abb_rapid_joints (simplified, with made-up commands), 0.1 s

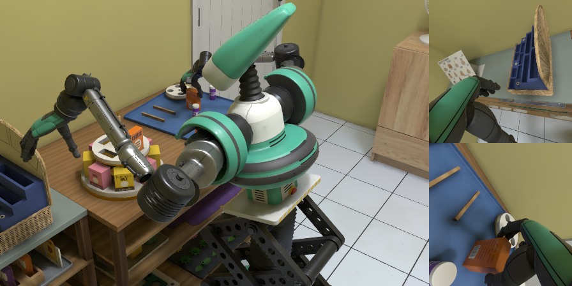R joints 114 64 -109 90 58 -56 32, 638 -410 846, 1 -34 -94, 100 2 0, 68, tips 15 5 124, 24 88 125, 7 89 125, -10 40 66, -21 40 60. L joints 81 117 -35 121 91 -88 45, 359 490 1087, -1 0 -100, -81 -59 1, 96, tips 15 12 123, 21 -106 124, 4 -106 125, -13 -107 122, -28 -104 102. Torso joints 164. Base. Camera -585 1079 1753, 51 -69 -52, -80 -60 2
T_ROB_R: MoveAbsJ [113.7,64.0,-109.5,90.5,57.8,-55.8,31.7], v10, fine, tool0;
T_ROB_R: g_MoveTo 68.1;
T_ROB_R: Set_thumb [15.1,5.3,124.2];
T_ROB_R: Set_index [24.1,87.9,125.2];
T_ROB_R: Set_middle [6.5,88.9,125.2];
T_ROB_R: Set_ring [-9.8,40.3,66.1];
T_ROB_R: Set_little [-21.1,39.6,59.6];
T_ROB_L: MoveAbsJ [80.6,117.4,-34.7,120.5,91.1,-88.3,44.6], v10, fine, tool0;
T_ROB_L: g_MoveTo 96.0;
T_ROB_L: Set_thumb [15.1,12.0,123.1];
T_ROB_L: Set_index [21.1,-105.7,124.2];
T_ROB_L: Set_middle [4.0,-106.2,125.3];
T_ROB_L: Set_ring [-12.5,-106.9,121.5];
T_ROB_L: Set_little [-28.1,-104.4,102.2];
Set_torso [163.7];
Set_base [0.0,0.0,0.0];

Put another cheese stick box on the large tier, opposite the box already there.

T_ROB_R: MoveAbsJ [113.7,64.0,-109.5,90.5,57.8,-55.9,31.7], v10, fine, tool0;
T_ROB_R: g_MoveTo 61.0;
T_ROB_R: Set_thumb [15.2,11.3,124.2];
T_ROB_R: Set_index [23.7,83.8,125.2];
T_ROB_R: Set_middle [6.5,85.8,125.3];
T_ROB_R: Set_ring [-9.8,40.3,66.2];
T_ROB_R: Set_little [-21.8,39.7,59.1];
Set_base [0.2,0.0,0.0];
